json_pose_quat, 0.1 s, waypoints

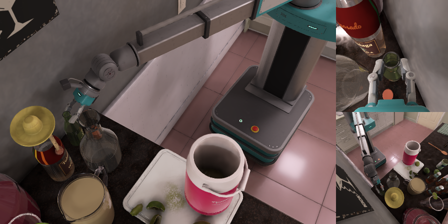R 1067 -326 149, 80 -16 -58, -19 -98 1, 27. Camera 1318 287 980, -45 -37 -82, -62 79 -1
{"arm": {"position": [1.067, -0.326, 0.149], "rotation": [0.049, 0.886, -0.082, 0.455], "gripper": 0.027}}

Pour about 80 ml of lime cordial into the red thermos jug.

{"arm": {"position": [1.069, -0.327, 0.146], "rotation": [0.048, 0.891, -0.082, 0.444], "gripper": 0.000}}
